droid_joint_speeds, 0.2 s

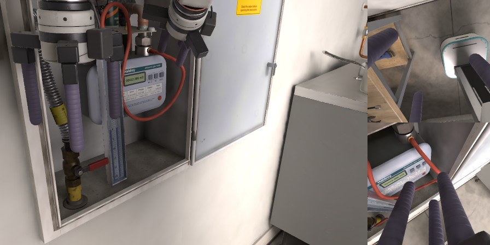R joints 156 -6 48 94 88 86 -146, 621 8 1102, 63 -42 -66, 2 -83 56, 40. L joints 170 -6 -13 106 31 -78 6, 525 307 1046, 0 0 -100, 0 -100 0, 116. Torso joints 606. Camera 126 522 1236, 61 -69 -39, -73 -68 4

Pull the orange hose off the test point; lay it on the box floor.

[-0.02, 0.02, -0.03, -0.02, -0.02, -0.02, -0.02, 0.65, 0.00, 0.00, 0.00, 0.00, 0.00, 0.00, 0.00, 0.00, 0.000]
